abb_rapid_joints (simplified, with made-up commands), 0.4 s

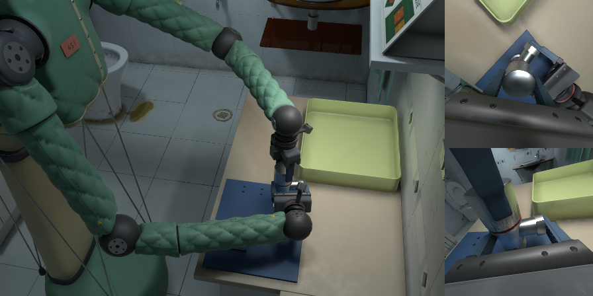R joints 25 12 -25 72 -84 83 -88, 770 3 847, -20 95 -24, 98 20 -1, 89. L joints 52 23 -68 94 -126 96 94, 752 -1 914, 1 1 -100, 54 -84 0, 58. Torso joints 851. Camera 821 -1106 2050, -17 71 -69, 98 20 -3
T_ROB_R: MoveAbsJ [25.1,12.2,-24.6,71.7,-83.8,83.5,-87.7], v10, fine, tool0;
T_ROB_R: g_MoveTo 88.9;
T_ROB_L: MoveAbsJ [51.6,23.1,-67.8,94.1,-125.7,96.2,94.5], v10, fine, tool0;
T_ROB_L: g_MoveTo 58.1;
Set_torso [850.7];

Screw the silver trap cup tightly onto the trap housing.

T_ROB_R: MoveAbsJ [25.1,12.2,-24.6,71.6,-83.7,83.6,-87.8], v10, fine, tool0;
T_ROB_R: g_MoveTo 78.9;
T_ROB_L: MoveAbsJ [57.7,24.9,-76.2,94.0,-119.9,91.1,46.0], v100, fine, tool0;
T_ROB_L: g_MoveTo 53.3;
